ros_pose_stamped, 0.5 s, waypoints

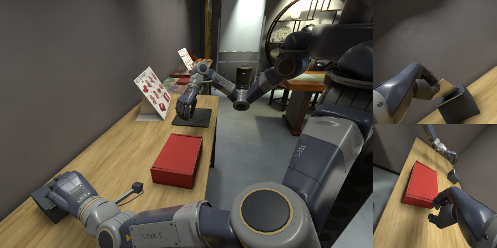R 499 -126 941, 3 8 -100, 35 93 8, 19, tips 15 30 124, 21 64 125, 4 64 125, -12 65 121, -28 67 109. L 748 340 938, 81 -26 -53, -50 16 -85, 0, tips 15 -42 123, 21 -52 126, 4 -53 125, -12 -48 120, -28 -50 109. Base. Camera 334 584 1317, 21 -84 -49, -97 -22 -4
right_pose: {position: {x: 0.4985, y: -0.1261, z: 0.9407}, orientation: {x: 0.180, y: 0.983, z: 0.041, w: 0.009}}
right_gripper: {position: 0.0195}
right_thumb: {thumb_x: 0.0153, thumb_y: 0.0296, thumb_z: 0.1240}
right_index: {index_x: 0.0211, index_y: 0.0643, index_z: 0.1255}
right_middle: {middle_x: 0.0040, middle_y: 0.0638, middle_z: 0.1249}
right_ring: {ring_x: -0.0123, ring_y: 0.0651, ring_z: 0.1214}
right_little: {little_x: -0.0279, little_y: 0.0674, little_z: 0.1093}
left_pose: {position: {x: 0.7480, y: 0.3397, z: 0.9385}, orientation: {x: -0.513, y: 0.707, z: -0.393, w: 0.286}}
left_gripper: {position: 0.0000}
left_thumb: {thumb_x: 0.0152, thumb_y: -0.0425, thumb_z: 0.1229}
left_index: {index_x: 0.0206, index_y: -0.0522, index_z: 0.1255}
left_middle: {middle_x: 0.0039, middle_y: -0.0529, middle_z: 0.1248}
left_ring: {ring_x: -0.0117, ring_y: -0.0476, ring_z: 0.1204}
left_little: {little_x: -0.0275, little_y: -0.0496, little_z: 0.1094}
base: {forward: 0.0000, left: 0.0000, turn_left: 0.000}

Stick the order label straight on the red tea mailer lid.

right_pose: {position: {x: 0.4985, y: -0.1256, z: 0.9407}, orientation: {x: 0.180, y: 0.983, z: 0.041, w: 0.010}}
right_gripper: {position: 0.0196}
right_thumb: {thumb_x: 0.0155, thumb_y: 0.0293, thumb_z: 0.1241}
right_index: {index_x: 0.0211, index_y: 0.0645, index_z: 0.1255}
right_middle: {middle_x: 0.0040, middle_y: 0.0630, middle_z: 0.1246}
right_ring: {ring_x: -0.0124, ring_y: 0.0650, ring_z: 0.1214}
right_little: {little_x: -0.0279, little_y: 0.0672, little_z: 0.1093}
left_pose: {position: {x: 0.6710, y: 0.3165, z: 0.9772}, orientation: {x: -0.493, y: 0.646, z: -0.462, w: 0.354}}
left_thumb: {thumb_x: 0.0172, thumb_y: -0.0592, thumb_z: 0.1155}
left_index: {index_x: 0.0197, index_y: -0.0392, index_z: 0.1198}
left_middle: {middle_x: 0.0039, middle_y: -0.0481, middle_z: 0.1227}
left_ring: {ring_x: -0.0116, ring_y: -0.0477, ring_z: 0.1205}
left_little: {little_x: -0.0276, little_y: -0.0502, little_z: 0.1093}
base: {forward: 0.0001, left: 0.0000, turn_left: 0.000}
